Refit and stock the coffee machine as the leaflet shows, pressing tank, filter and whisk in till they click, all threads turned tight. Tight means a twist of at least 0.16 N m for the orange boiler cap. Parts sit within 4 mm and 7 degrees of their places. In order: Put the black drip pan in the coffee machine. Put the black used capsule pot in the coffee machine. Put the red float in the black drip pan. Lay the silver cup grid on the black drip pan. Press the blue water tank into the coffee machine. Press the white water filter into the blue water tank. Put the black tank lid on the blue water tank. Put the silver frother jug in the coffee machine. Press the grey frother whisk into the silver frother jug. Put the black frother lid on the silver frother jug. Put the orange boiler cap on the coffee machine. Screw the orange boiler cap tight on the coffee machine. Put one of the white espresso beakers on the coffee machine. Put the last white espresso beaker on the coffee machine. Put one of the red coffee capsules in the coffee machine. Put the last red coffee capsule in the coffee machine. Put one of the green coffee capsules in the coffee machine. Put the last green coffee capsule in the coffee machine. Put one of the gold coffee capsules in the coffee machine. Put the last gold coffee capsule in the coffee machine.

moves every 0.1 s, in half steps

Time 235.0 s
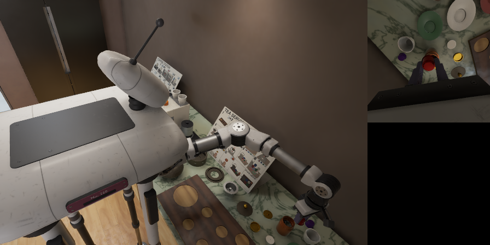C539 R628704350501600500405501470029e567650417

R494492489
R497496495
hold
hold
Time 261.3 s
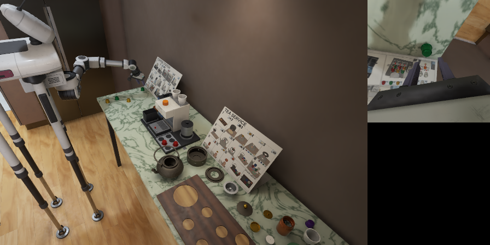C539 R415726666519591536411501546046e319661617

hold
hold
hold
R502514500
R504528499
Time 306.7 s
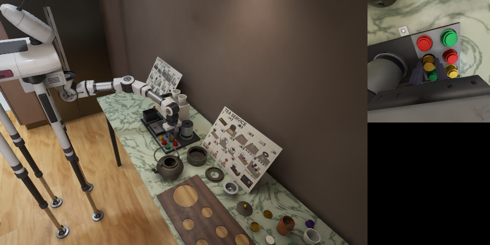C539 R491730495500600501416501446029e418664546

R500506500498500500500
R500508500496500499500
R500510500
R500512500
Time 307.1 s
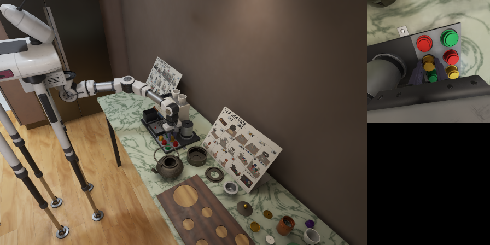C539 R491732495501600499416500446029e418665547

R500512498
R500508498
R500504500
hold
hold
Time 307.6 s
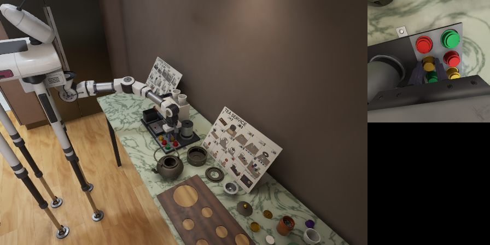C539 R491733495501600499416500446029e418666547

R500502500500500500510
R500502500500500500509
hold
hold
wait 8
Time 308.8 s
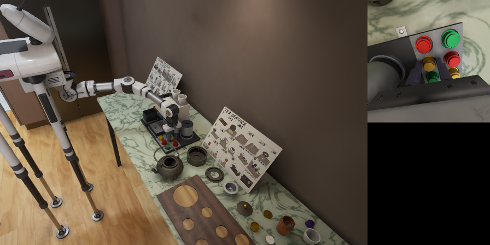C539 R491734495501600499416500446038e418666547

R500484502500500500512
R500466502
R495444497
R488428492
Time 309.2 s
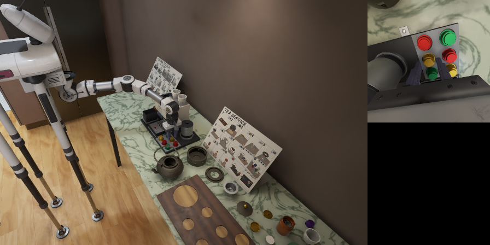C539 R491727495501600499416500446038e417663548

R477412487
R469404480
R467412479
R469426478
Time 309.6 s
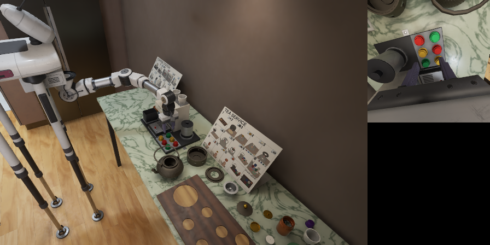C539 R485708491501600499416501446050e416652549

R478446484
R485464489
R490478494
R493488497
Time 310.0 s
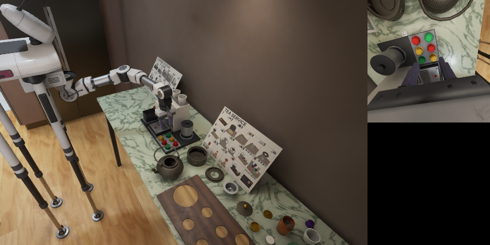C539 R481699488501600499416501446050e414647549

R498494498
hold
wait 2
R500500500500500500530
hold
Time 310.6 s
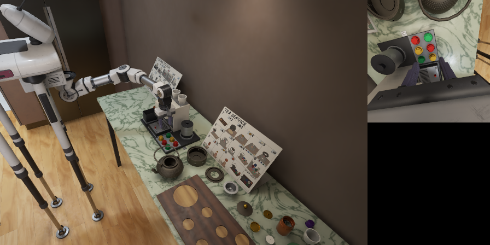C539 R481698488501600499416500446050e414647549

hold
hold
hold
hold
